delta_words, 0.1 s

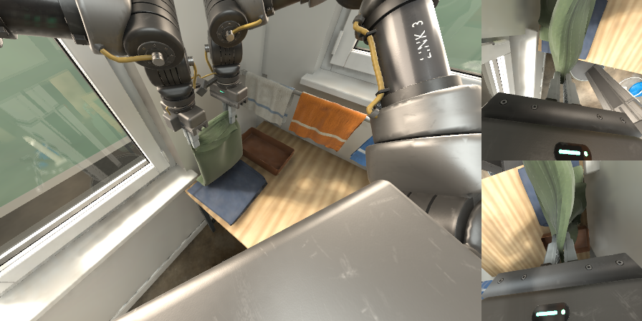R -36 347 444, 0 100 0, -77 0 64, 9. L -136 336 324, 0 100 0, 77 0 -64, 8. Base. Head -25 53. Camera 724, 0 79 61, 100 0 0

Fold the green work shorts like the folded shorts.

R up 1 tipaway 0 close 3 L right 0 tipaway 0 close 1 B500500500
